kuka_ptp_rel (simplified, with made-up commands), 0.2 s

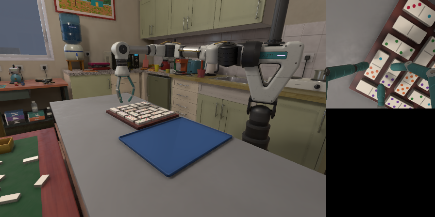R joints 77 101 -73 75 -87 90 78, 348 -714 70, 0 0 -100, 23 97 0, 47, tips 0 -32 199, 24 15 199, -24 15 199. Torso joints 279. Base. Camera 1035 11 330, -80 -52 -30, -55 84 2

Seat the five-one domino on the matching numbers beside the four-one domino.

PTP_REL {A1 0.79, A2 1.85, A3 3.74, A4 4.05, A5 -0.19, A6 4.36, A7 2.45}
GRIP(47.3)
SET_thumb({thumb_x 0.0, thumb_y 1.5, thumb_z 0.0})
SET_index({index_x 1.3, index_y -0.1, index_z 0.0})
SET_torso({t1 -1.4})
